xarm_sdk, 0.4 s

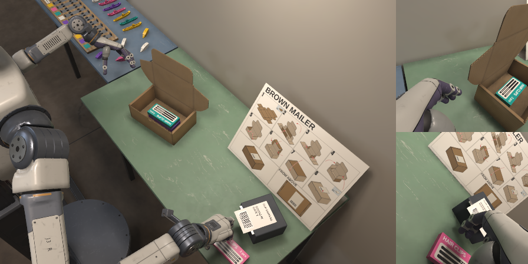R 349 -531 854, 6 -14 -99, 100 7 5, 68, tips 15 5 125, 24 88 125, 6 89 125, -10 40 66, -21 39 60. L 494 220 918, -23 -61 -76, -97 24 10, 96, tips 15 12 123, 21 -106 124, 4 -106 125, -12 -106 122, -28 -105 102. Base. Camera 59 -784 1927, 38 45 -81, 76 -65 0
right.set_servo_cartesian([348.7, -531.3, 853.7, 176.9, 8.0, 93.4])
right.set_gripper_position(604)
right.move_thumb(14.8, 5.3, 124.6)
right.move_index(23.8, 88.3, 125.4)
right.move_middle(6.4, 88.7, 125.2)
right.move_ring(-10.2, 40.4, 65.8)
right.move_little(-21.2, 38.7, 60.0)
left.set_servo_cartesian([493.7, 220.3, 918.4, 172.2, -39.9, -98.9])
left.set_gripper_position(850)
left.move_thumb(15.1, 12.0, 122.9)
left.move_index(20.9, -105.5, 124.3)
left.move_middle(3.6, -106.0, 125.0)
left.move_ring(-12.4, -106.4, 121.7)
left.move_little(-27.9, -104.7, 102.0)
base.move(0.0, 0.0, 0.0)

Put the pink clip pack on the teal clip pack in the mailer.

right.set_servo_cartesian([364.7, -530.9, 817.5, 177.0, 8.0, 92.7])
right.set_gripper_position(608)
right.move_thumb(14.8, 5.4, 124.6)
right.move_middle(6.5, 89.7, 125.2)
right.move_ring(-10.2, 40.5, 65.4)
right.move_little(-20.9, 38.6, 60.0)
left.set_servo_cartesian([494.0, 220.1, 918.3, 172.2, -39.9, -98.8])
left.move_thumb(15.1, 12.1, 122.8)
left.move_index(20.6, -105.0, 124.1)
left.move_middle(3.6, -106.2, 125.0)
left.move_ring(-12.1, -107.3, 121.6)
left.move_little(-27.8, -105.0, 102.1)
base.move(0.0, 0.1, 0.0)
